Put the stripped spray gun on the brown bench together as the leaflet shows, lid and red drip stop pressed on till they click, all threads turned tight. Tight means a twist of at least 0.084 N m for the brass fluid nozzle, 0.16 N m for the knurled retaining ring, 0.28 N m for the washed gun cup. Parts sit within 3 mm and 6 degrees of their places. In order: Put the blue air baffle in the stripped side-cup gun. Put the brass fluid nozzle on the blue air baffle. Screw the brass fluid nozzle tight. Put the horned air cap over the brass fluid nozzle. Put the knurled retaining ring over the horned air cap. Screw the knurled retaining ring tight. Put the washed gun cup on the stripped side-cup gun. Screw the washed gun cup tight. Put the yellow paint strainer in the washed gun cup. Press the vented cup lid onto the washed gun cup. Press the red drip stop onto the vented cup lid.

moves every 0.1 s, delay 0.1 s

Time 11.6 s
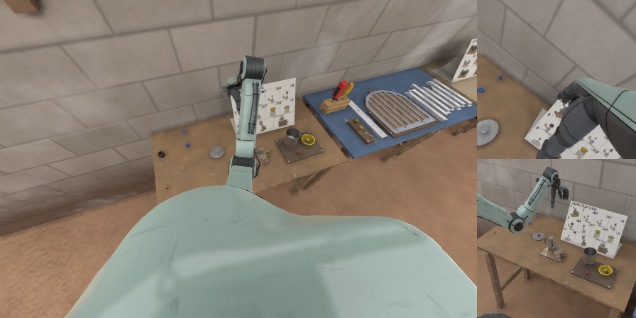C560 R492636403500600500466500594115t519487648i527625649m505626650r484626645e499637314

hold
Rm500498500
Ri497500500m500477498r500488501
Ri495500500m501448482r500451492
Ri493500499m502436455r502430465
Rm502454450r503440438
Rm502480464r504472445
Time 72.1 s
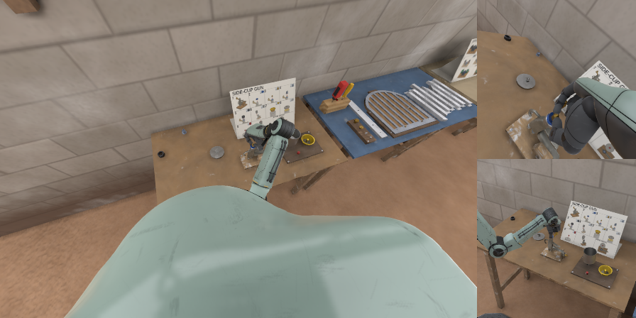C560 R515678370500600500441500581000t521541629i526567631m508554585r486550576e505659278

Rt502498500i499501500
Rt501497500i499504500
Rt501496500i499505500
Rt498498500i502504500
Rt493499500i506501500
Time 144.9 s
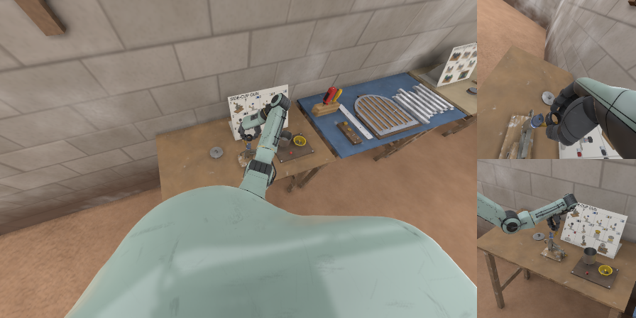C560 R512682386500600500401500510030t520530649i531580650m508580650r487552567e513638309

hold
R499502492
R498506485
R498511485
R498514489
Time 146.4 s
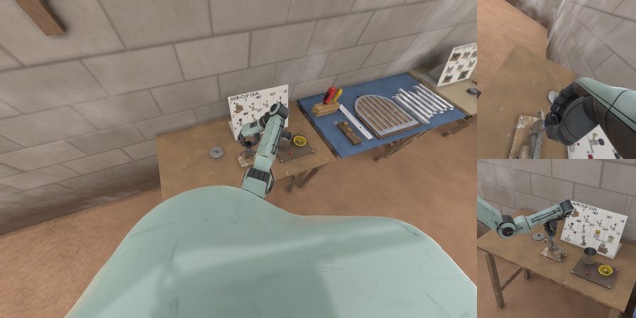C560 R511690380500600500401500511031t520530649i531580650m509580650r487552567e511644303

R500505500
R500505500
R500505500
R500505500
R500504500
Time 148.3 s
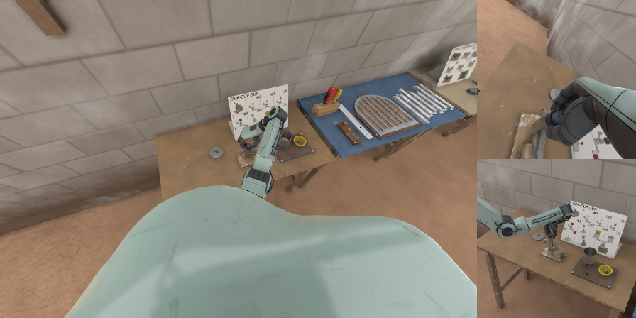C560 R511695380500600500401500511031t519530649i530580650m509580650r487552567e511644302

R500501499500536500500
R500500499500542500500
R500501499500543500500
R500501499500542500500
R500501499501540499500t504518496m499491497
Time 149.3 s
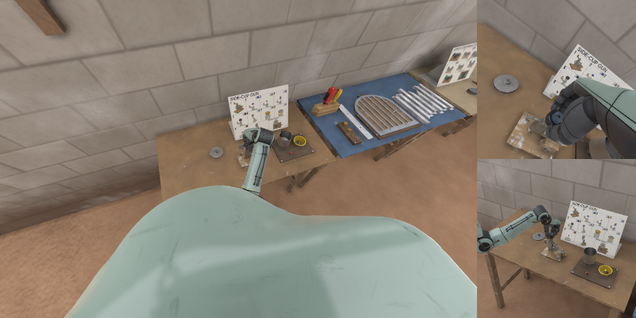C561 R511695380499600499490501600030t520531649i530580650m508581650r487552567e496662271

R500500499500533499500
R500501499500532499500t501517496
R500500499500532499500
R500500499500533499500
R500501499500533500500
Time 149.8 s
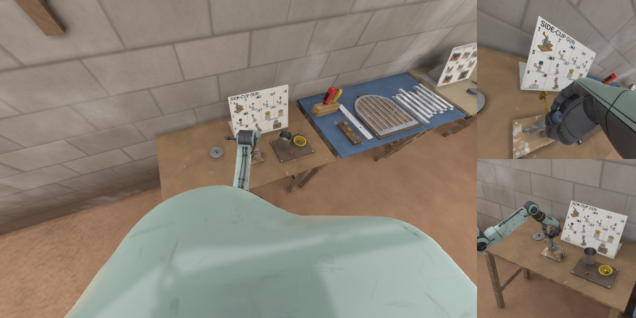C561 R511696380500600500551500586030t521531649i531581650m508581650r487552567e491662270

R500500499500534500500
R500500499499536499500
R500501499499537499500t499516496
R500501499499539500500
R500500499499539500500
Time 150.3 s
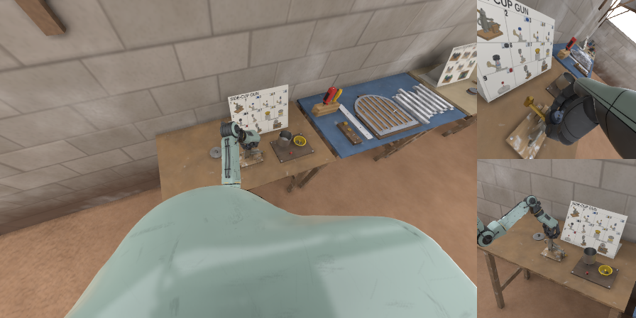C561 R511696380500600501594500534030t521531649i531581650m508580650r487552567e487658284

R500500498499526499500
hold
R500500498
hold
R500499499500500500500
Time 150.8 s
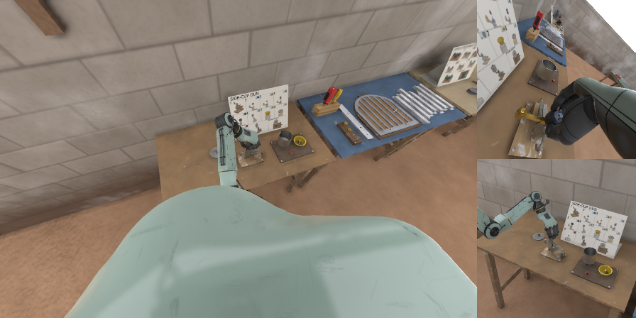C561 R511696380501600500600499503030t521531649i531581650m508580650r487552567e486654291

Rt498517495
hold
hold
R500500498500498500500t498515497i499490498m500493498
R500500498500497501500t499507499i499496499m500497499
R500500498500496501500t499500500i500501500m500501500
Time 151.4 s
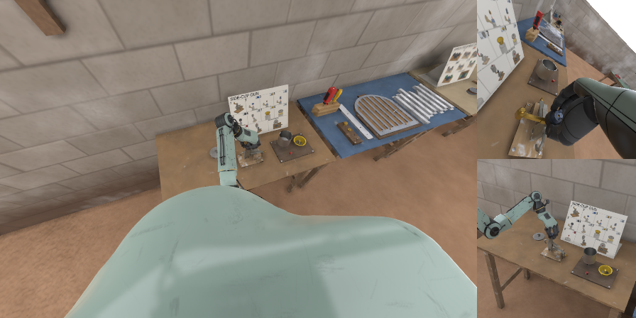C561 R511696380500600500600500504031t521531649i531581650m508580650r487552567e486655290

R500500499500492500500t500499500
R500500499500479500500i500501500m500501500
R500500499500466501500t500499500m500501500
R500500500500461501500t500498500i500502500m500502500
R500499500501462500500t500496500i499503500m500504500
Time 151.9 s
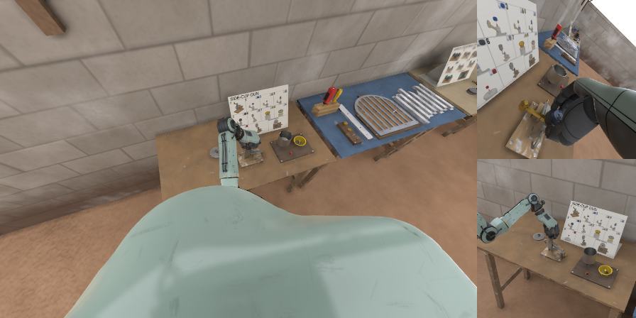C560 R511696380500600499592501540035t521529649i531583650m508582650r487552567e488660279

R499499501501464500500t500497500i499503500
R499499501501465500500
R500499500501466500500r500499502
R501499500501467501500t499500500i501500500r500498506
R501499501501468501500r500497508
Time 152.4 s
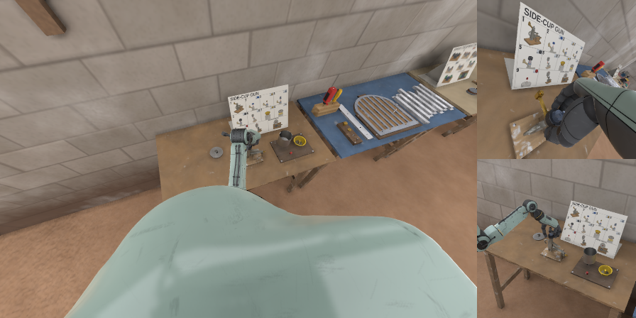C560 R511696380500600498541502591042t521526649i530587650m508586650r487550570e492663270

R501499501502468501500r500499506
R500499501501468501500r500499505
R500499501501468501500
R501498501501467501500r500500503
R501499500501466500500r500500502
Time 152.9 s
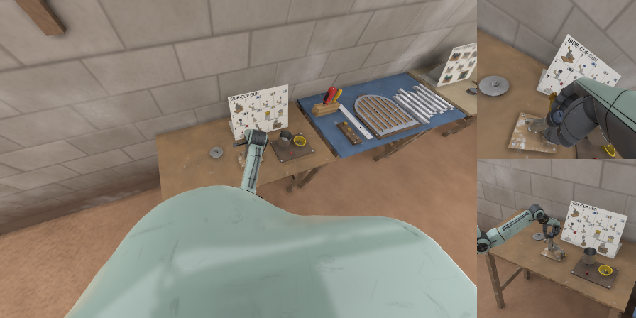C560 R511696380500600499487501599042t520526649i531587650m508586650r487548578e498662272

R501499501501465500500
R500499501500463501500
R500498501500461501500
R501499501500460501500
R501499502500458501500
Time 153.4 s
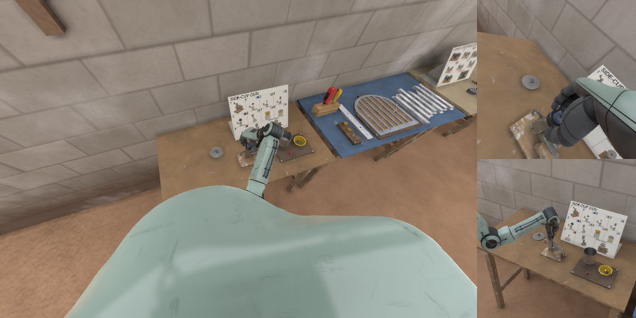C560 R511696380501600500425500566042t520526649i531587650m508586650r487548579e507654287

R500498502500458500500
R500498501500472500500
R500498500499489501500
hold
R500499500
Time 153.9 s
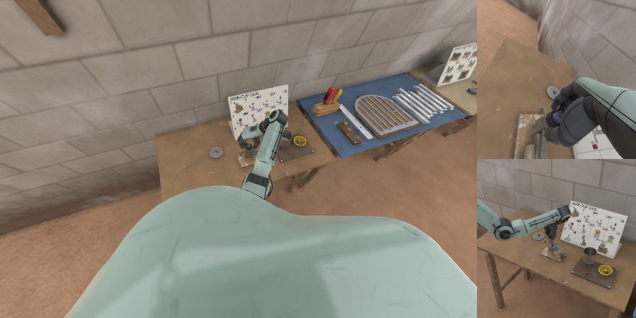C560 R511696380500600499402500522042t520526649i531587650m508586650r487548579e511647299

Rt499502500i500497500m500499500
Rt499505500i500494500m500495500
Rt500506500i500494500
Rt500505500i500493500m500495500
Rt500500499i500493500m500500499
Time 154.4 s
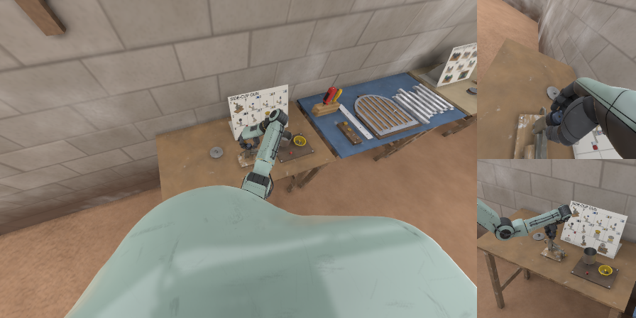C561 R511696380500600499402500522033t519529649i531581650m508583650r487548579e511647299

Rt500504499i499497499m500498499
R500500500t501511497i499496498m500495498r500500498
Rt501518496i499493497m500492498r500500496
R500499500500501500500t501514497i499494498m500494498
R500500500500516499500r500500496
R500500500500534499500r500500497
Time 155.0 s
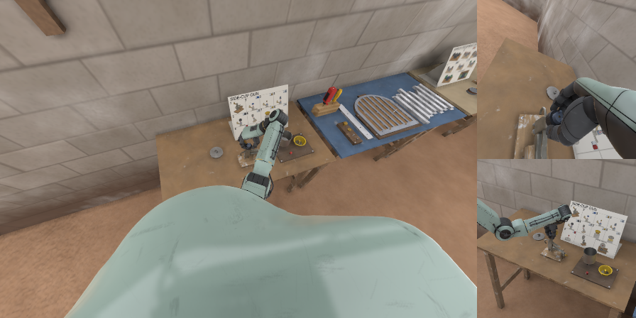C561 R511696380500600499405500532031t520531648i531579650m508582649r487549575e510649296

R500499500501541500500t501514497i499493498m499493498r500500497
R500500500501541500500t501516496i499492498r500501497
R500500500501540500500t502518496i499491498m500491498r500501497
R501500500501538499500r500501497
R501500500500536499500m500491497r500501497
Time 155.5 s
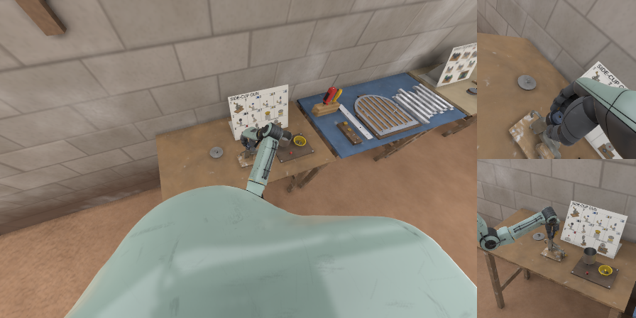C560 R511696380500600499461500592030t520532648i531580650m509582650r487550570e501660277

R500500500500534500500
R500500499500533500500
R501500499500532499500r500502499
R501500499500532499500
R500500499500532499500
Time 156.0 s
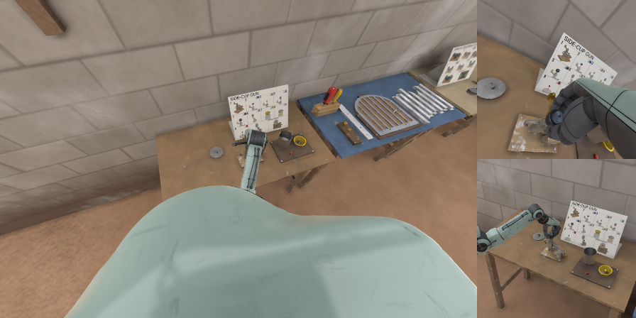C561 R511696380499600500517500599030t520532649i532580650m508582650r487552567e494663269

R500500499500532499500
R501500499500532499500
R501500499499533500500
R501500499499534500500
R501500499499535499500
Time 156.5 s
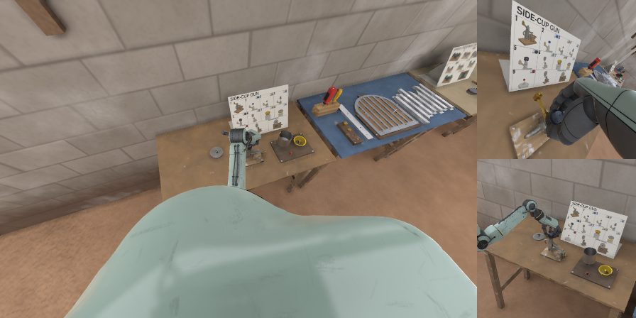C561 R511696380499600500572500569030t521532649i532580650m508582650r487552567e490662273

R500500499499536499500
R500500499499539500500
R501500498499541500500
R501500498499532500500
R500499498499515500500
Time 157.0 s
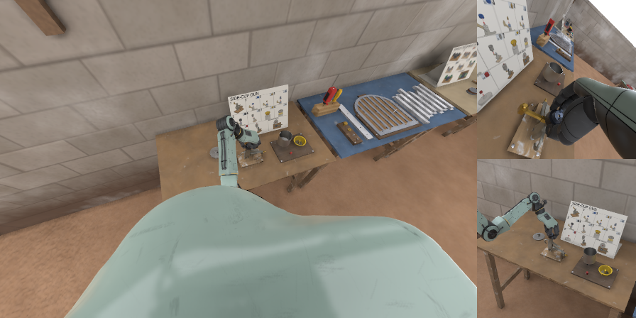C561 R511696380500600500600500506030t521531649i532580650m508581649r487552567e486655289

R500499498t499517495
hold
R500499498500499500500
R500499499500500500500
hold
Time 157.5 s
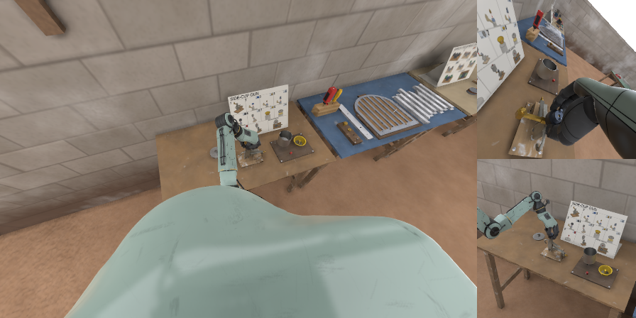C561 R511696380500600500600500502030t521531648i532580650m508581649r487552567e486654291

hold
hold
R500499498500498500500t499510498i499494499m500495499
R500500498500496500500t500502500i500499500m500499500
R500500498500495501500t500499500i500501500m500501500
R500500498500493501500
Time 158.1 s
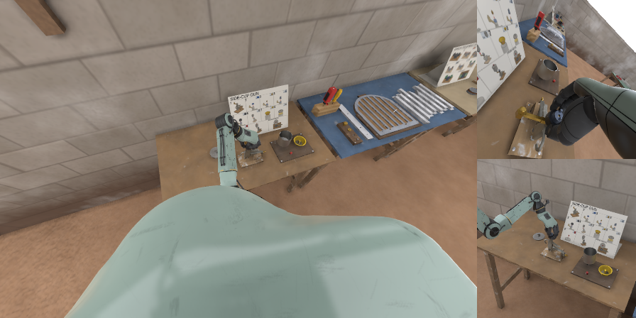C561 R511696380500600500600500506033t522530649i532581651m508582650r487552567e486655290

R500500499500480500500t499500500i500501500m500501500
R500500500500466500500t499500500m500501500
R500500500500461501500t499497500i500504500m500504500
R500500499500461501500t499496499
R500499500501463500500t500498500m500502500r500500501
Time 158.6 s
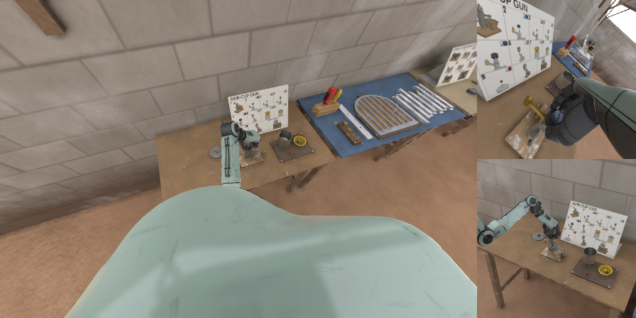C560 R511696380500600498581501559040t521527649i532585651m508586650r487552567e489661277

R500499501502465500500t499500500i499502500r500498505
R499500500501466501500r500499506
R500499500501467501500t499500500i499500499r500499506
R500499500501468501500r500499506
R500499501501468501500r500498505
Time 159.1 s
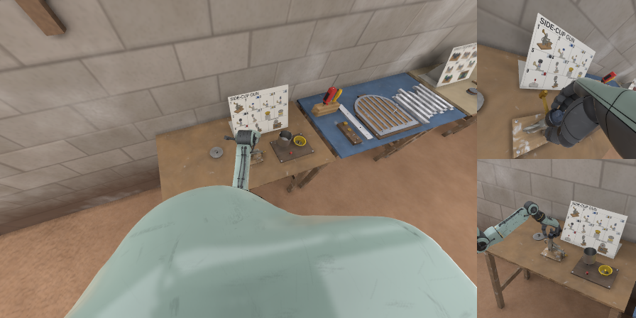C560 R511696380500600499524501597041t520526649i531586650m508586650r487550576e493663269

R500499501501468501500r500498504
R500499501501468501500
R501499501501467501500r500500502
R501499500501466500500r500500501
R500499500501466500500
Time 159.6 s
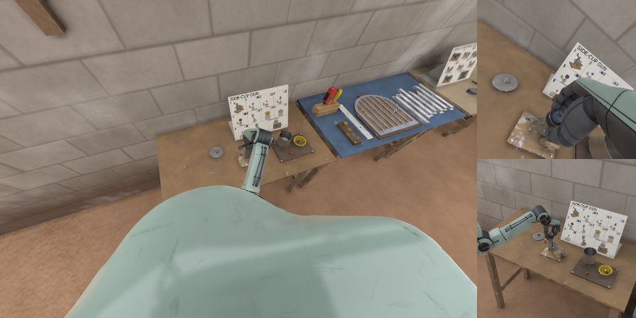C560 R511696380501600499468501595041t520526649i531586650m508586650r487549580e499661274

R500499501500464501500
R500499501500462501500
R500499501500460501500
R500499501499458501500
R500498502500457501500
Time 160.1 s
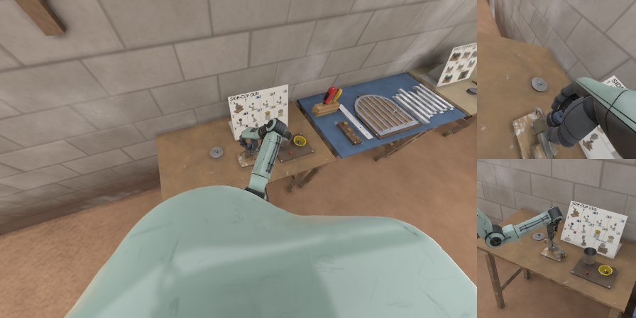C560 R511696380501600499412501548041t520526649i531586650m508586650r487548580e508652291

R500498501500470501500
R500498501500488501500
R499499500500497500500
hold
Rt500501500
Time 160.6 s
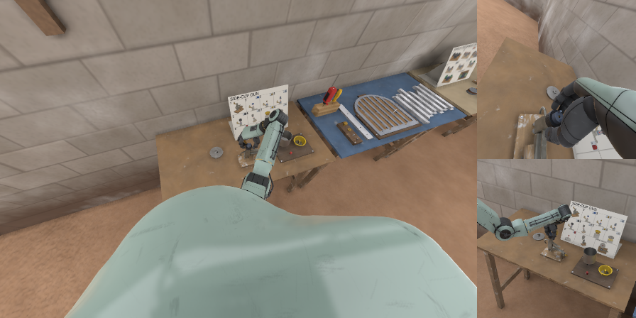C560 R511696380500600500402500522041t520526649i531586650m508586650r487548580e511647299

Rt500504500i500497500m500496500
Rt500505500i500496500m500495500
Rt500505500m500495500
Rt500499500i500496500m500495500
Ri500496500m499500500
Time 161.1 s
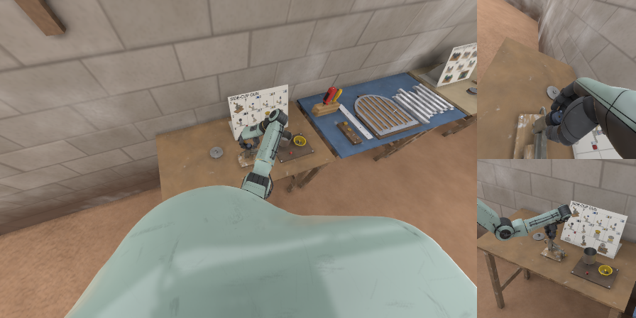C560 R511696380500600500402500522034t520529649i531582650m508582650r487548580e511647299

hold
Rt500502499i500501500m500499499
Rt500508499i499498500m500495499r500500499
Rt501511498i499497499m500494498r500500496
R500500500500501500500i499496499
R500500500500514500500t501510498i500495499m500494498r500500496
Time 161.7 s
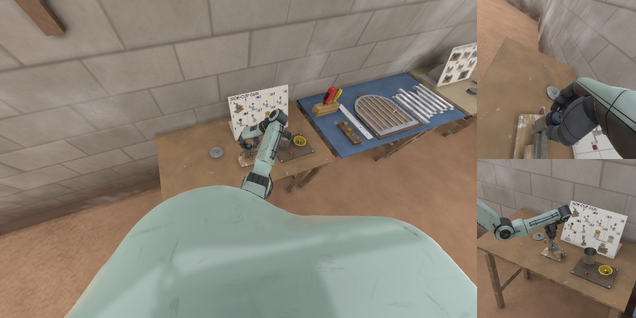C560 R511696380500600500403500522031t520530648i530580650m508580650r487549577e511647299

R500500500500532500500t501512498i500494499m500493498r500500497
R500500499500541500500t500514497r500500497
R500500499500542500500t501515496i499493498m500492497r500500497
R500500499501540499500t502516496i498492498m500491497r500501497
R500500500501538499500m500490497r500501497
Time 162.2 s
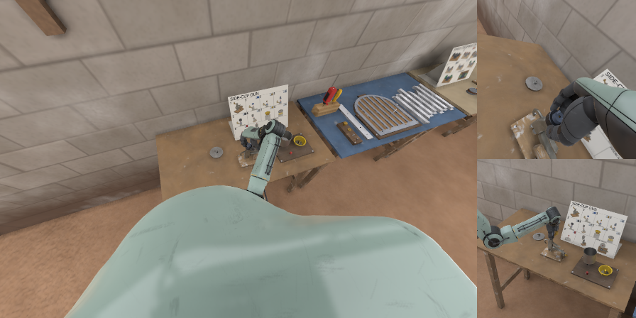C560 R511696380500600499441501580030t519531648i531580650m508581650r487549572e503658281

R500500499500536500500r500501497
R500500499500535500500r500501497
R500500499500534499500
R500500499500533499500
R500500499500532499500r500501499
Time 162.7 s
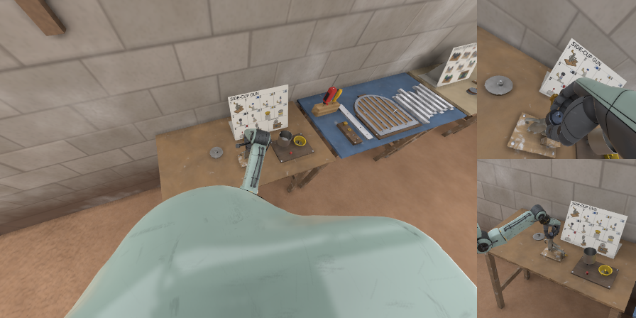C561 R511696380499600499503501600030t520531648i531580650m508580650r487550568e496662270

R500500499500532499500
R500500499500532499500
R500500499500533499500
R500500499500533499500
R500500499499534499500
